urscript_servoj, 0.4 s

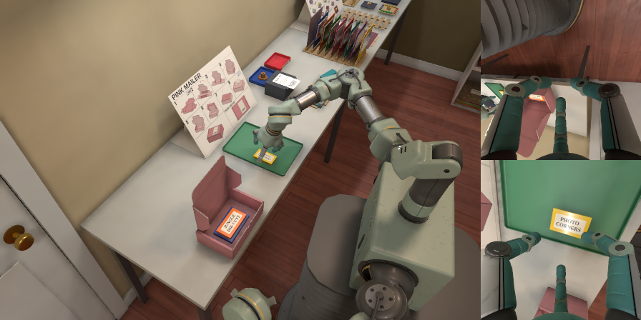R joints 98 60 -104 115 -135 96 56, 493 -346 85, 25 -14 -96, -84 46 -28, 73, tips 0 -44 146, 39 22 146, -39 23 147. L joints 67 77 -48 138 -104 104 129, 318 265 175, 6 -37 -93, -16 91 -38, 35, tips 0 26 147, 23 -13 147, -22 -13 146. Torso joints 264. Base. Camera 228 570 1105, 24 -62 -75, -93 -36 0
servoj([1.7123, 1.0520, -1.8132, 2.0096, -2.3613, 1.6830, 0.9844]) # right
rq_move(125) # right
set_thumb([0.000, -0.044, 0.146]) # right
set_index([0.039, 0.022, 0.146]) # right
set_middle([-0.039, 0.023, 0.147]) # right
servoj([1.1769, 1.3452, -0.8368, 2.4042, -1.8103, 1.8132, 2.2485]) # left
rq_move(191) # left
set_thumb([0.000, 0.026, 0.147]) # left
set_index([0.023, -0.013, 0.147]) # left
set_middle([-0.022, -0.013, 0.146]) # left
set_torso([0.264])
set_base([0.000, 0.000, 0.0000])

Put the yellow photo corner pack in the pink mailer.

servoj([1.6923, 1.1329, -1.8135, 1.9003, -2.2569, 1.4995, 0.5819]) # right
rq_move(124) # right
set_middle([-0.023, -0.013, 0.147]) # left
set_base([0.000, 0.000, -0.0001])
